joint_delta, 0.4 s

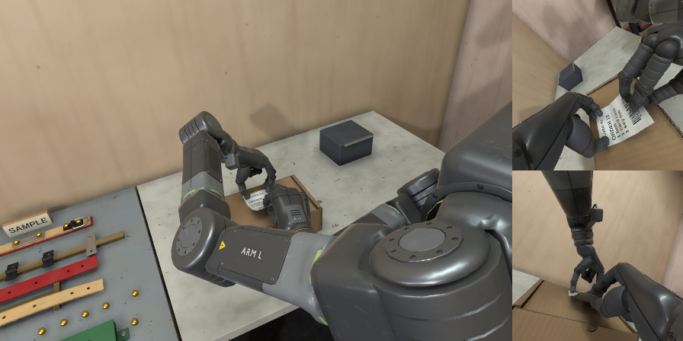R joints 39 -4 -85 86 -56 -111 97, 456 46 109, 79 -25 -57, 46 -38 80, 0, tips 14 39 124, 24 51 126, 6 54 125, -10 43 56, -22 42 51. L joints 64 11 -53 56 84 -83 -67, 540 19 88, 0 0 -100, 18 98 0, 39, tips 15 -20 124, 24 -73 125, 6 -74 125, -10 -40 66, -21 -39 60. Torso joints 312. Base. Camera -44 433 658, 66 -48 -58, -63 -77 -10

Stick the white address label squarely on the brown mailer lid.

R500500500500500500500526t501483500i500516501m500514501r500499504l500499503 L499499498497497501499502t500501501i500498500m501499501r500500500l500500500 B500500500
